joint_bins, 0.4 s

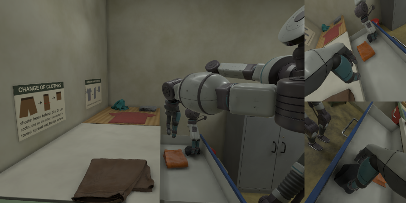R joints -54 125 31 111 104 -27 -52, 526 -315 766, 0 -28 -96, 3 96 -28, 86, tips 22 5 153, 30 111 155, 6 111 154. L joints 103 39 -85 96 -82 62 150, 710 44 995, -1 11 -99, -12 99 11, 36, tips 21 -30 153, 30 -86 155, 6 -87 154. Torso joints 488. Base. Camera 769 880 1291, 6 -98 -16, -100 -6 2

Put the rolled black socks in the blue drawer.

129 115 139 132 146 120 108 184 128 128 128 128 128 128 128 128 128 128 128 128 128 128 128 128 78 128 128 128 128 128 128 128 128 128 128 128 128 128
